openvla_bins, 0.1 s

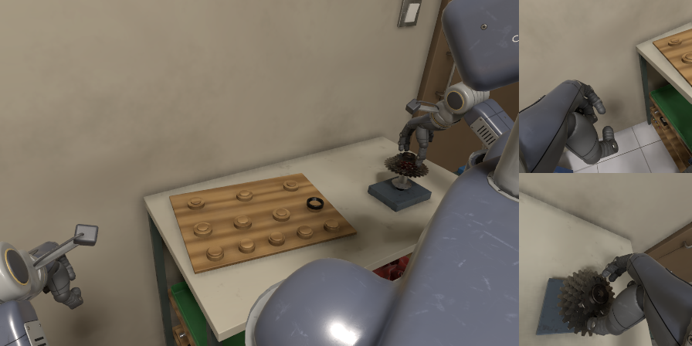R 413 -52 1040, -6 86 51, -12 -52 85, 70, tips 15 4 124, 23 89 125, 6 89 126, -10 41 65, -21 39 59. L -303 189 629, 17 69 70, 53 54 -66, 11, tips 17 -28 107, 18 -65 108, 6 -44 74, -10 -40 66, -21 -39 60. Base. Camera 1405, 4 -86 -51

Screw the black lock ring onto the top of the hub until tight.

127 122 124 128 127 128 162 128 130 128 128 126 128 128 126 128 128 128 129 128 128 128 128 128 128 128 128 128 30 128 128 128 128 128 128 128 128 128 128 128 128 128 128 128 128 128 128
